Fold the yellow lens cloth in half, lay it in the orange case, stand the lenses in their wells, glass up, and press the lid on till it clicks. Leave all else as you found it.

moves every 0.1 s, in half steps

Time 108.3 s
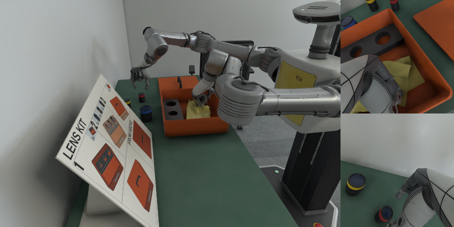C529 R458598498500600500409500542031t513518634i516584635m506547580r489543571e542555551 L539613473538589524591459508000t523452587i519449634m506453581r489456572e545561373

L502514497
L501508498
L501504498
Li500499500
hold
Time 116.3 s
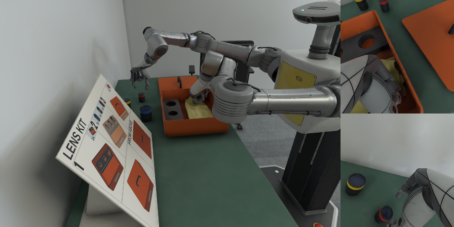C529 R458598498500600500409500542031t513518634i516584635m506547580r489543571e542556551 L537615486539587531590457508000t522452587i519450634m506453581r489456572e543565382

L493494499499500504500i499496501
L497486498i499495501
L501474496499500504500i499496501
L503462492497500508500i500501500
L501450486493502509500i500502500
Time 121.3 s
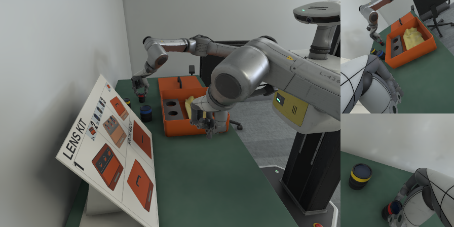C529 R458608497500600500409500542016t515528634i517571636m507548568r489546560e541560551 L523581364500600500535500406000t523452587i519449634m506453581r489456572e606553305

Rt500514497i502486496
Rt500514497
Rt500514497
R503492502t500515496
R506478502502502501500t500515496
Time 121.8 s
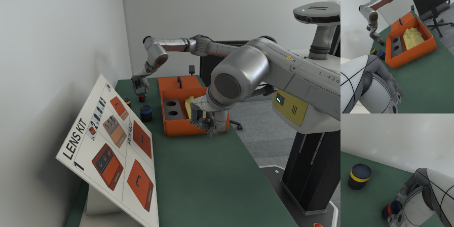C529 R458608498500600500409500542016t515528634i517571635m507548568r489546561e541560551 L523581364500600500535500406000t523452587i519449634m506453581r489456572e606553305

R519460502500504503500t500515496 L502498501
R536444503499508502500t500514496
R555436508500512500500t500514496
R573434507500516500500t500514496
R582436506500518497500t500514497
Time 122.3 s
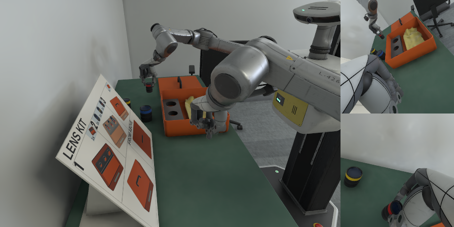C529 R471593499498600500414498551016t515528634i517571635m507548568r489546561e545553555 L523581364500600500535500406000t523452587i519449634m506453581r489456572e605553305

R584440501500518497500t500514497
R577450484500518497500t500514497
R564466464501520498500t500515496e497456469
R548484436501520498500t500515496e488442442
R536498413500520497500t500515496e482438417
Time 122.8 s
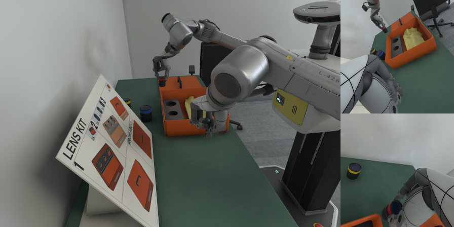C529 R487584489498600500424499565016t515528634i517571635m507548568r489546561e547541552 L523581364500600500535500406000t523452587i519449634m506453581r489456572e605553305

R529506400500520497500t500514497e480440397
R528510397501518498500t500514497e483444387
R528510397501518498500t500514497e490448384
R527508399498520499500t500515496e495456381
R524508399497520500500t500515496e499466379
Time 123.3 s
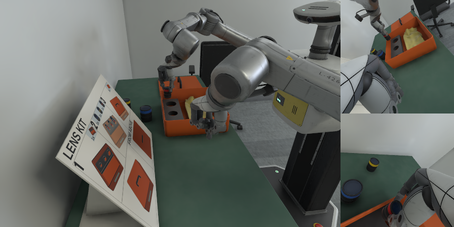C529 R493587464500600501436499577016t515527634i517571635m507548568r489546561e543526523 L523581364500600500534500406000t523452587i519449634m506453581r489456572e605553305

R524510399499518502500t500515496e501482380
R527512399500518500500t500514496e504492380
R527510399500518500500t500514497e509500379
R524512409499516502500t500514497e508514391
R520520424497514500500t500514497e511516406
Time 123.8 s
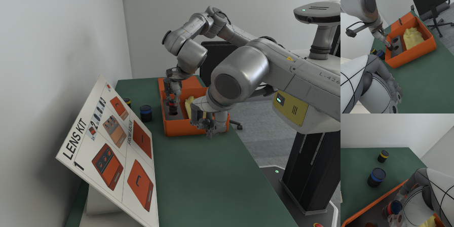C529 R499591435499600501451499587016t515527634i517571635m507548568r489546561e545524492 L523581364500600500535500406000t523452587i519449634m506453581r489456572e605553305

R514526447497510500500t500515496e511514429
R509530469t500515496
R506530487500502500500t500515496
R501526498t500514496
R503516502t500514497
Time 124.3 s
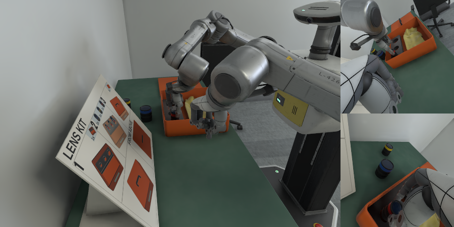C529 R500599428500600501455499589016t515528634i517571635m507548568r489546561e546528482 L523581364500600500534500406000t523452587i519449634m506453581r489456572e605553305

Rt500514497
R503498502t500514497
Rt500515496
R500498503t500515496
Rt500515496
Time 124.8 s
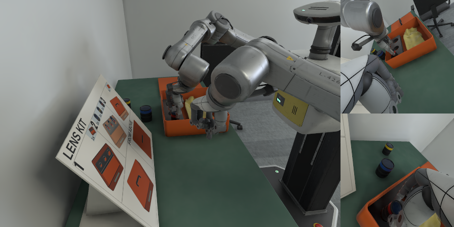C529 R501600428500600501455499589016t515528634i517571635m507548568r489546561e545528482 L523581364500600500535500406000t523452587i519449634m506453581r489456572e605553305

Rt500514496
R502498504t500514497
Rt500514497
Rt500514497
Rt500515496
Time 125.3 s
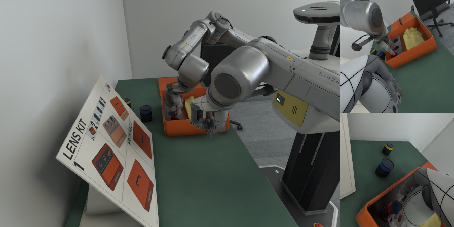C529 R501600429500600501455499589016t515527634i517571635m507548568r489546561e545528482 L523581364500600500535500406000t523452587i519449634m506453581r489456572e605553305

Rt500515496
Rt500515496
R502502504t500514496
R502506504t500514497
R502508504t500514497
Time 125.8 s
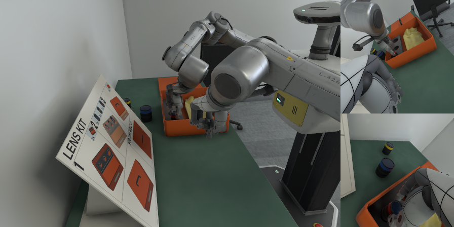C529 R501601429500600501455499589016t515528634i517571635m507548568r489546561e545528483 L523581364500600500535500406000t523452587i519449634m506453581r489456572e605553305

R502508501t500514497
R502508501t500515496
R503508502t500510498i500491498
R503508502t499504499i500496499
R503508502t499503500
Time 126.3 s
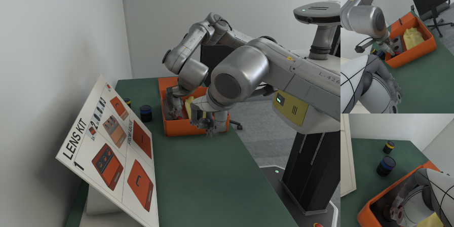C529 R500603429499600501455499589000t517542631i518556632m507548568r489546561e544529482 L523581364499600500535500406000t523452587i519449634m506453581r489456572e605553305

R503508502t499504499i500497499
Rt499504499i500497500
R502498501t499504499
R503498502t499504499i500497500
Rt500505499i501496499
